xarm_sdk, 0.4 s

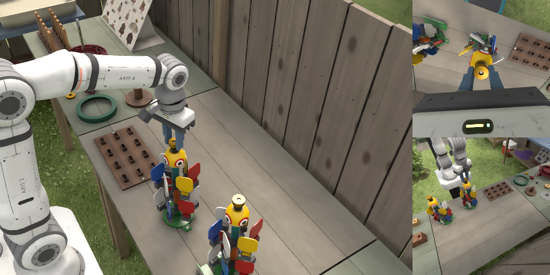R 460 51 1177, 0 0 -100, -35 94 0, 28. Base. Camera 98 -665 1939, 40 61 -68, 84 -54 1
arm.set_servo_cartesian([460.0, 50.6, 1177.2, -179.9, 0.0, -159.7])
arm.set_gripper_position(220)
base.move(0.0, 0.0, 0.0)

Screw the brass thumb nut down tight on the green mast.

arm.set_servo_cartesian([460.2, 50.6, 1177.2, -179.9, 0.0, -160.4])
arm.set_gripper_position(336)
